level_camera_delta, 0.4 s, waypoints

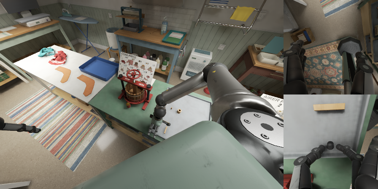R 111 767 275, 0 100 1, -42 1 -91, 28, tips 0 -24 145, 23 101 131, 0 21 147, -23 101 131. L -495 381 73, -16 98 -13, 77 21 60, 126, tips 0 76 145, 23 -74 147, 0 -74 147, -23 -74 147. Base. Head -24 52. Camera 1597, 0 80 60, 100 0 0

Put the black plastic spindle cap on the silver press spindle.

R500505500500500500498t500502500i500501499m500498500r500501500 L500500500500500499500 B500500500 E503499
